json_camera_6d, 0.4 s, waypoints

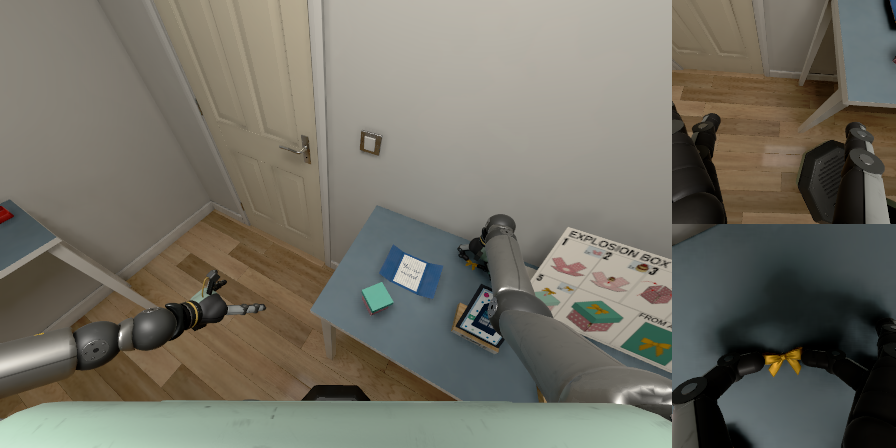R 526 153 908, 8 62 78, 70 52 -49, 33, tips 0 -28 129, 23 92 137, 0 24 130, -23 95 136. L -276 204 677, 35 0 94, 87 38 -32, 126, tips 0 76 145, 23 -103 129, 0 -74 147, -23 -101 131. Base. Head 0 50. Camera 797, 0 -64 -77
{"right": {"position": [0.526, 0.153, 0.908], "rotation": [0.708, -0.586, 0.395, 0.702, 0.518, -0.489], "gripper": 0.033, "thumb": [0.000, -0.028, 0.129], "index": [0.023, 0.092, 0.137], "middle": [0.000, 0.024, 0.130], "ring": [-0.023, 0.095, 0.136]}, "left": {"position": [-0.276, 0.204, 0.677], "rotation": [0.359, -0.924, -0.130, 0.865, 0.382, -0.325], "gripper": 0.126, "thumb": [0.000, 0.076, 0.145], "index": [0.023, -0.103, 0.129], "middle": [0.000, -0.074, 0.147], "ring": [-0.023, -0.101, 0.131]}, "base": [0.000, 0.000, 0.000], "head": [0.002, 0.874]}

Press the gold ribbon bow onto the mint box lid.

{"right": {"position": [0.526, 0.150, 0.904], "rotation": [0.708, -0.584, 0.396, 0.702, 0.525, -0.481], "gripper": 0.018, "thumb": [0.000, -0.024, 0.128], "index": [0.023, 0.089, 0.139], "middle": [0.000, 0.021, 0.129], "ring": [-0.023, 0.094, 0.136]}, "left": {"position": [-0.275, 0.204, 0.677], "rotation": [0.360, -0.924, -0.130, 0.865, 0.382, -0.324], "gripper": 0.126, "thumb": [0.000, 0.076, 0.145], "index": [0.023, -0.102, 0.129], "middle": [0.000, -0.074, 0.147], "ring": [-0.023, -0.103, 0.128]}, "base": [0.000, 0.000, 0.000], "head": [0.003, 0.874]}
